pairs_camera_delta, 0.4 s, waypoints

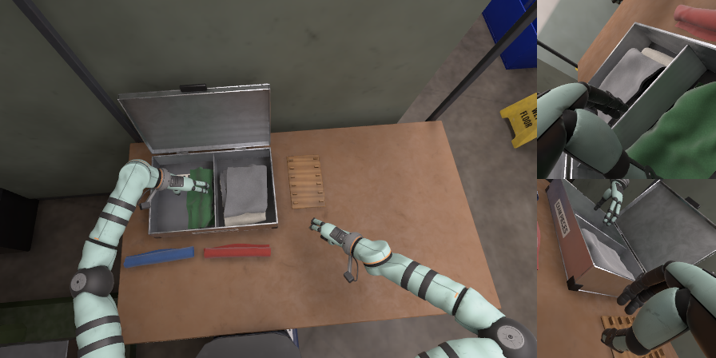R 150 160 932, -26 12 96, -71 -69 -11, 28, tips 13 19 104, 18 60 105, 3 59 105. L -247 41 996, 8 29 95, -99 11 5, 81, tips 13 7 104, 18 -85 105, 3 -87 105. Base. Camera 1891, 0 -35 -94

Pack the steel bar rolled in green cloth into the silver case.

R: position x=+0 y=+0 z=+0 grip=-1 thumb thumb_x=+0 thumb_y=-1 thumb_z=+0 index index_x=+0 index_y=+0 index_z=+0 middle middle_x=+0 middle_y=+0 middle_z=+0 | L: position x=+0 y=-6 z=+5 rotation rx=+0.4 ry=+0.4 rz=-0.2 grip=-1 thumb thumb_x=+0 thumb_y=+4 thumb_z=+0 index index_x=+0 index_y=-4 index_z=-1 middle middle_x=+0 middle_y=-2 middle_z=+0 | base forward=+0 left=+0 turn_left=+0.0
